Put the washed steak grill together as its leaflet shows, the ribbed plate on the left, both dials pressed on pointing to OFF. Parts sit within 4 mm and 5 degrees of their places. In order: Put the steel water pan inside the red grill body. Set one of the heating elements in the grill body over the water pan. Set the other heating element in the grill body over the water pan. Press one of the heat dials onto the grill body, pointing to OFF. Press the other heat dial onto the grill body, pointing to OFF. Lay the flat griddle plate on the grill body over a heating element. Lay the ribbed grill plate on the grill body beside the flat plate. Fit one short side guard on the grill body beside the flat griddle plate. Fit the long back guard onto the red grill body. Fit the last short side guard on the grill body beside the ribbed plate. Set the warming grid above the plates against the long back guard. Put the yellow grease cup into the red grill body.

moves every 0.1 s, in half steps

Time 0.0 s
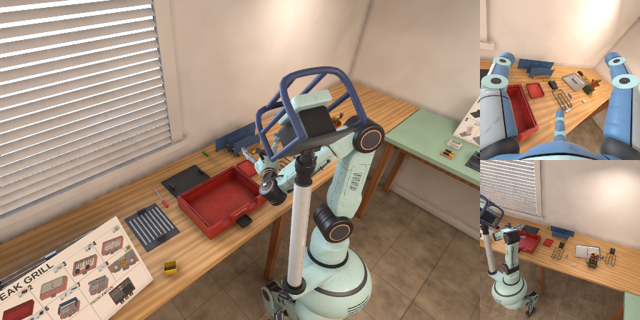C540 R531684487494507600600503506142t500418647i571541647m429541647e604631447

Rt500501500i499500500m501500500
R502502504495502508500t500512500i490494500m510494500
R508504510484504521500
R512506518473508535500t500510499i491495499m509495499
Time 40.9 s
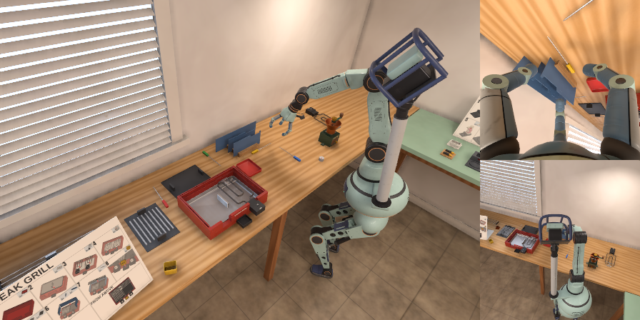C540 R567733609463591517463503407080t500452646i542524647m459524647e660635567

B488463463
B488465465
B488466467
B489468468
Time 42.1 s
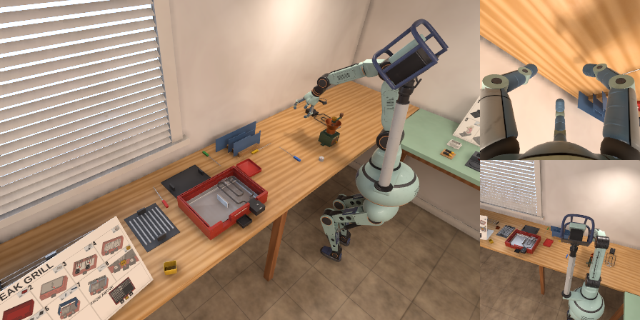C540 R608733659468591525442503418080t500452646i542524647m459524647e689635596

hold
hold
R508506517494514501500
R518514538487528501500
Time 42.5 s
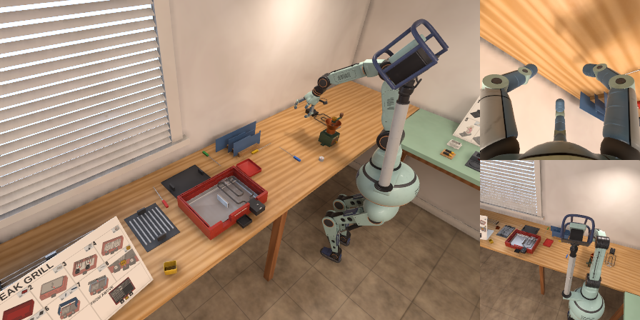C540 R609733660469592525439501421080t500452646i542524647m459524647e689635597

R529522559482542503500
R534526572479554503500
R539528580477560502500
R539528580477562502500
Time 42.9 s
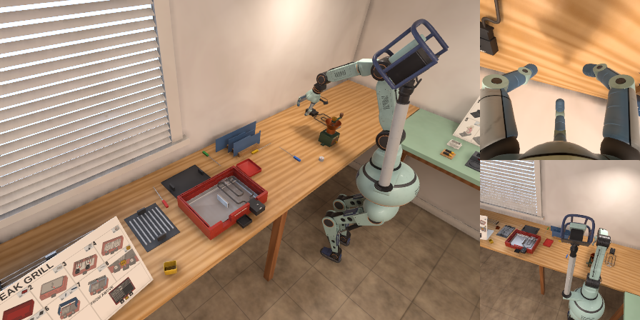C540 R617739675476595521414489450080t500452646i542524647m459524647e684639606

R539528580478562500500
R542528579479562499500
R541528581481564497500
R541530581481564497500
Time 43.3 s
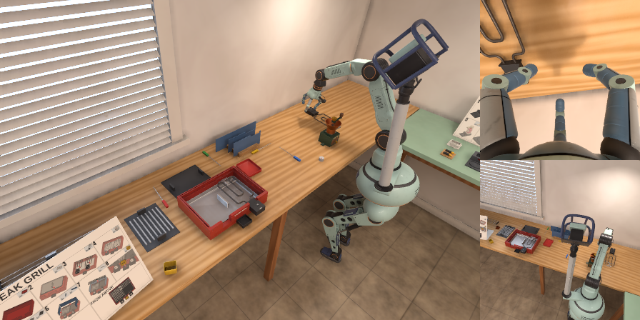C540 R626745693486598513401486499080t500452646i542524647m459524647e680647619

R541530581482562495500
R542528579484562492500
R538526577483562489500
R535524575483562486500
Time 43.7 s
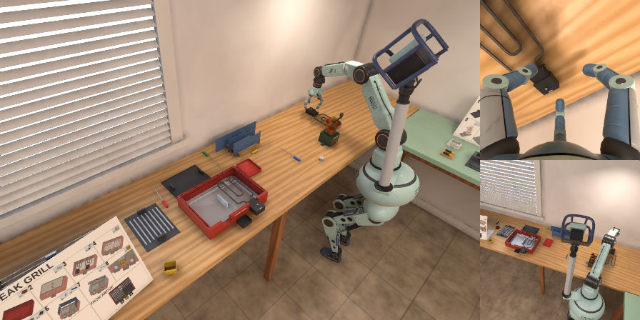C540 R635751710496600504411495546080t500452646i542524647m459524647e677660635

R532524566485556486500
R529526559487550487500
R519528541490536489500
R511528524495522492500
